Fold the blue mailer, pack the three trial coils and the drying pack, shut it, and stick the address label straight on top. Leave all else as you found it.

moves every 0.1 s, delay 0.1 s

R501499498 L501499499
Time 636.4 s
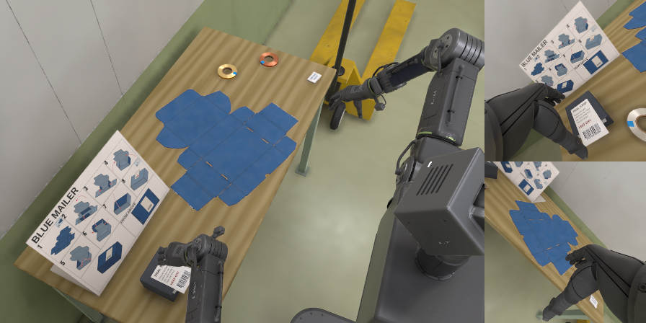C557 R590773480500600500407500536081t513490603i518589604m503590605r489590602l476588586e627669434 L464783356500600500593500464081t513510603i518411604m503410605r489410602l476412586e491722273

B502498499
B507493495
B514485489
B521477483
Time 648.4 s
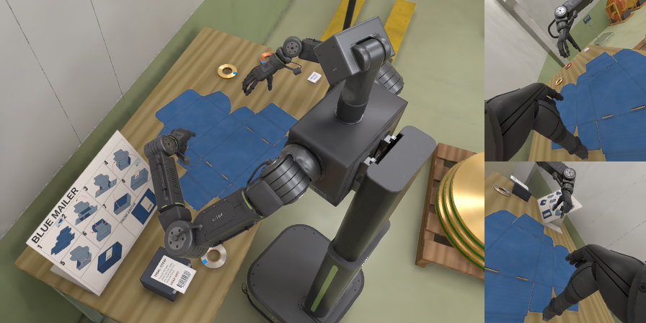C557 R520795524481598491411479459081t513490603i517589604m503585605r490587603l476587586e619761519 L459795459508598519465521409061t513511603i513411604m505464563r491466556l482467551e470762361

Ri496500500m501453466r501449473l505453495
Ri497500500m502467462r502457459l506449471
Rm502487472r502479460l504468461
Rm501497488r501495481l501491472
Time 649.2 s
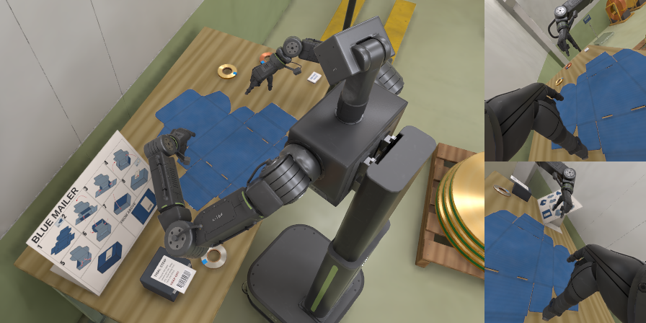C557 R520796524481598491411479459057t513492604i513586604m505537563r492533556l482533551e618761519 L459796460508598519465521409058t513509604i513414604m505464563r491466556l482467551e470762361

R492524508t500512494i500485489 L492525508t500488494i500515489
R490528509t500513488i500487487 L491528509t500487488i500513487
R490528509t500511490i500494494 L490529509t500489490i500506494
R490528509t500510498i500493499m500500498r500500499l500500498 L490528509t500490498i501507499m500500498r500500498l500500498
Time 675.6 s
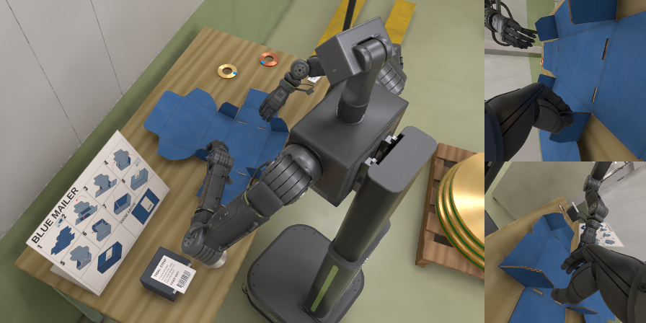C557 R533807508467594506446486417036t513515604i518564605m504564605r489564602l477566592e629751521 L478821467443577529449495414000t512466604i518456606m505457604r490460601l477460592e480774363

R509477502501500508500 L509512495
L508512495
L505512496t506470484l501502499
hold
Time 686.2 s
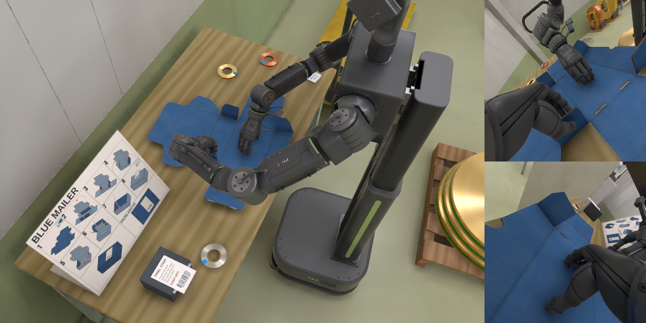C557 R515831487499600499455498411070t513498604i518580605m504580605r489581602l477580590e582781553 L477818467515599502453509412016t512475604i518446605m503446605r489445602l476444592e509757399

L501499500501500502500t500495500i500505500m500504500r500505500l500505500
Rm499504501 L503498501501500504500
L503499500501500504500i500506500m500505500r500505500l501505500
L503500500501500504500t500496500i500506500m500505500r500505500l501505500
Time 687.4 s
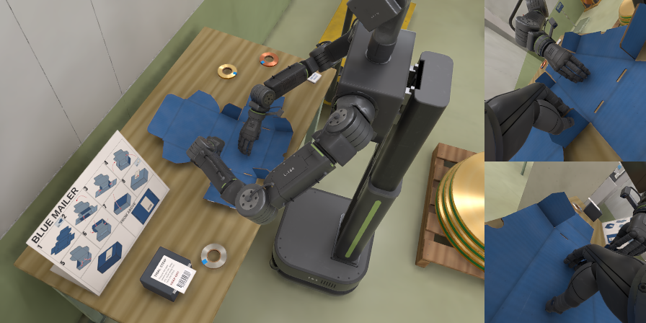C557 R515831487499600499455499411070t513498604i518580605m503581605r489581602l477580590e582781553 L482818466482597513451502413000t512467603i517456606m504457603r489460603l477459592e517756382

L516504496507501519500t504473487i499518492m500506498r502506497
Rm498504501 L516505496507500519500
L516506495507500520500
Rm498502501 L516508495506500521500
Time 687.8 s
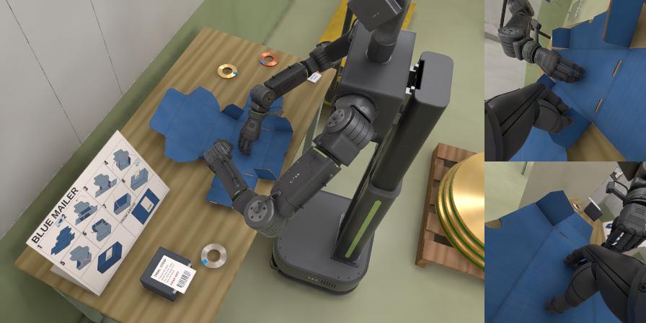C557 R515831487500600499455499410071t513498604i518580605m503582605r489581602l477580590e582781553 L486818465462591520451499413000t512467604i517456606m504458604r490460603l476460592e521756376

L516509495505499520500
L516510496503499517500
L514510497501498511500
Rm498501502 L511510497499498506500
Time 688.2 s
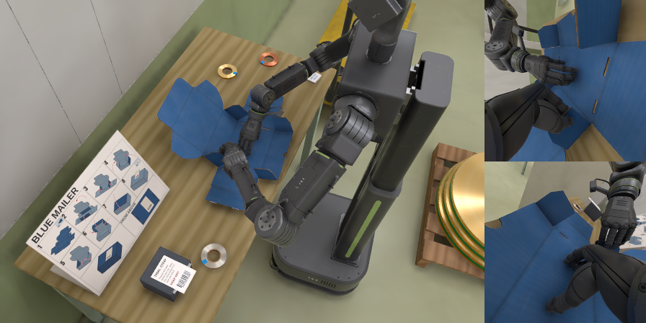C557 R515831487500600499455499410071t512498604i518580605m503582605r489581602l477580590e582781553 L490820464443578524453493412000t512467604i517456606m504458604r490461602l476460592e528757370

L507509497r500503498
L506508498498499501500
L503507498499499500500
Rm499501501 L502505499
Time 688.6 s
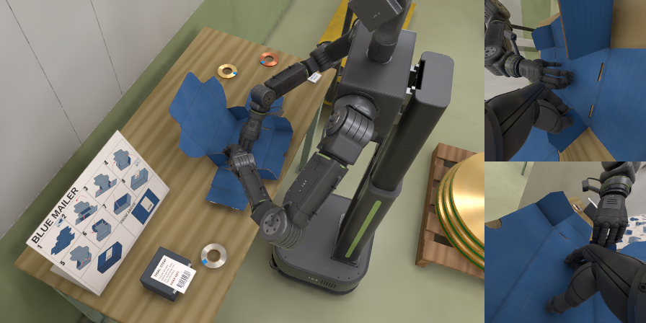C557 R515831487499600499455498410070t512498604i518580605m503582606r489581602l477581590e582781553 L493821463439576522454490412000t511467604i516456606m504458604r489461602l476460592e532760368

Rm499500501
hold
hold
L503508497498498499500
Rm498500501 L506511495498496500500
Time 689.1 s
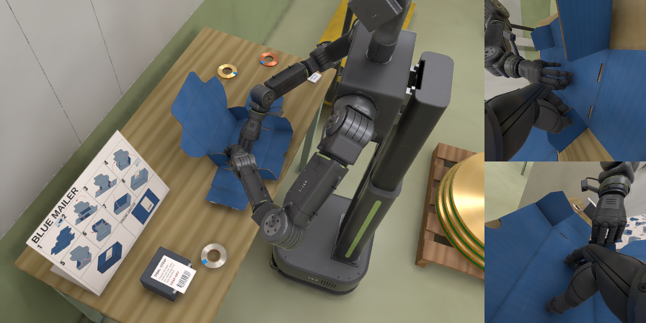C557 R515831487499600499455498411071t513498604i518580605m504582605r489581602l477581590e582781553 L493821463439576522455490411000t511467604i516456606m504458604r489461602l476460592e532760368

L509515495497495500500
Rm498499501 L510517495497495501500
L510518496496497501500t506473486m500506496
L508518497497497500500
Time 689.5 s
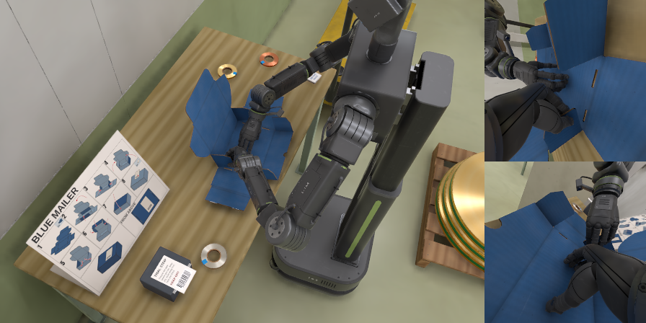C557 R515831487499600499455498410071t512498604i518580605m503582605r489581602l477581590e582781553 L496825461437575518459487410000t512467604i516456606m503458604r489461602l476460592e537764368

L506516498
L504513498r501502499
hold
Rt501501501m499499501 L500504499
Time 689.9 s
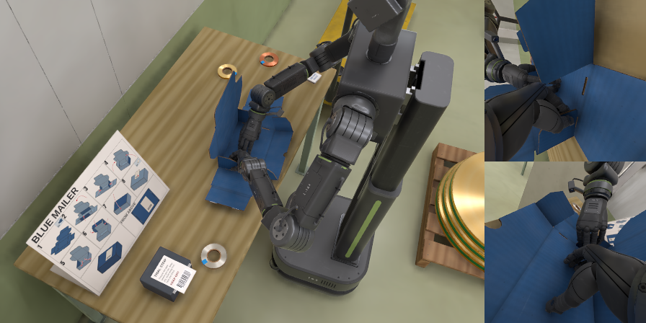C557 R515831487499600499455498410071t512498604i518580605m503581605r489581602l477581590e582781553 L498829461436575515461486409000t513467604i516456606m502458603r489461602l476460592e538766369

L498498499
Rm499498501 L496493500499500499500
Ri500499500m499499500 L492487501501501499500
Rt500508501i500495501m500498500 L489483502502503498500
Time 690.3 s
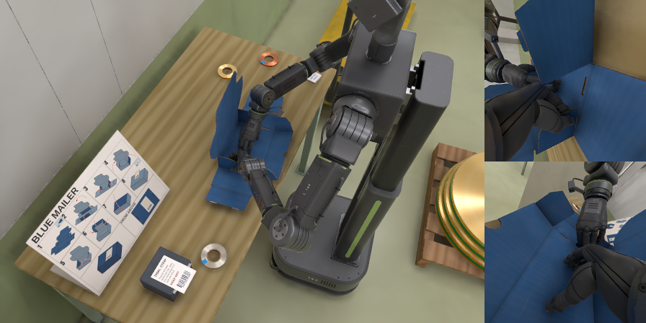C557 R515831487499600499455499410070t513498605i518580605m504581605r489581602l477581590e582781553 L497827461437576515461485409000t513467604i516456606m502458603r490460602l476460592e537764368

Rt500517501i500491501m500496500 L486482503504504497500
Rt501523500i499489500m500494500 L484484503504504497500t503474487i499519491m502506497
Rt501521500i499490500 L485488504503503495500
Rt501518499i500494500 L487491503501502493500
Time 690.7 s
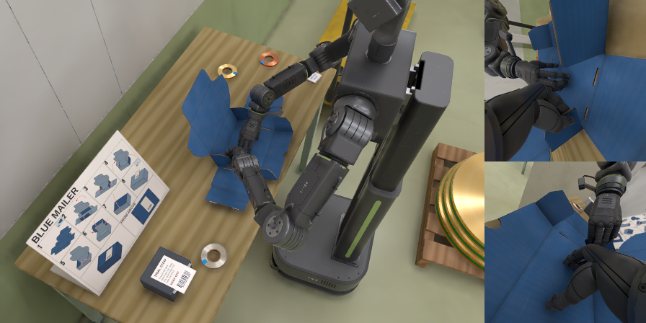C557 R515831487500600500455500411064t513501605i518576606m504579605r489581602l477581590e582781553 L494822462439577521457490410000t514466604i517456606m503458603r490460602l476460592e533760368

Rt500510500i500499501m500500501 L492494502t501474486i498518491
Rt500504500i500501501m500502501 L496497501500501497500
Rt499500500i500503500
Rt500498500m500503500
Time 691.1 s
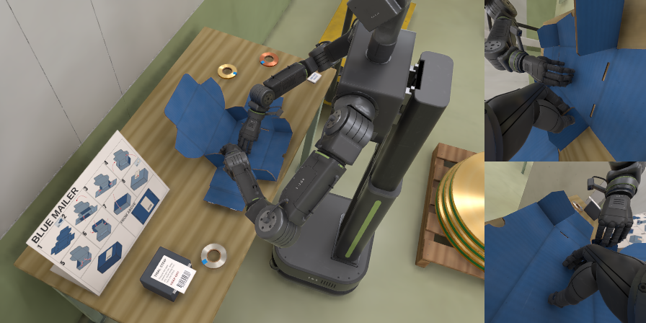C557 R514831487500600500455500411055t513507605i517574606m504576605r489581602l477581590e582781553 L490820463445581522454494411000t514466604i518456606m504458604r489460602l476460592e528757369

Rt500496500i500504500 L501499500
Rt500502500i500497500m500499500r500490500l500492502 Lt500480491i499514494m500505497r500502499
Rt501516498i500489499m500495500 Lt500493498i500505498m500502499r500501500
R503504502t502531494i500481498m500491499l500494501 Lt500501500i500499500m500499500r500499500l500499500
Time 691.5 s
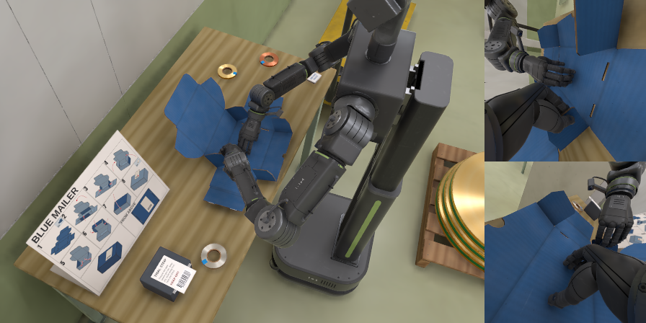C557 R514831487500600500455500411058t513506605i517576606m504576605r489575602l477575592e582781553 L490820462445580523454494411000t514466604i517456606m504457604r489460602l476460592e528757369

R503502502t503539490i500478497m500489499 L501498500t500501500i500499500m500499500r500499500l500498500
R503497501500500501500t503537487i500477495m500485498r500494500l499496499 L501496500t500501500i500498500m500498500r500498500l500497500
R505478503501498504500t502523488i500479494m500484497r500489500l499492499 L501493500t500502500i500498500m500497500r500497500l500497500
R508456504502495508500t501509496i500487496m500486498 L504488500500500499500t500505499i500491500m500494500r500493500l500494500
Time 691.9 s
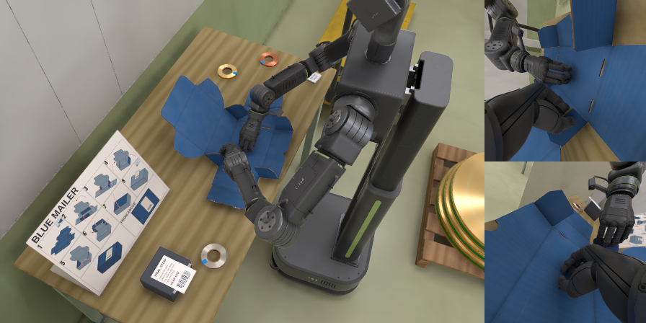C557 R515831487500600500455500411000t515544595i517551602m504561604r489568602l477567593e582780554 L490819462445580523454494411002t514469604i518453606m504455604r489458602l476457592e528756368

R511440506502493511500t498474509i500509503m500501502l499498499 L508476497499498493500t499511500i500487500m500488501r500483501l500483500
R514438507503492513500t498474509l500499499 L513465495498495486500t499515500i500485499m500484501r500481500l500483501
R513454507502493510500 L512468496498495486500t499518500i500484499m500485501r500481499l500482501
R508475505502496506500l500499500 Lt499518500i500484499m500484500r500483499l501483500
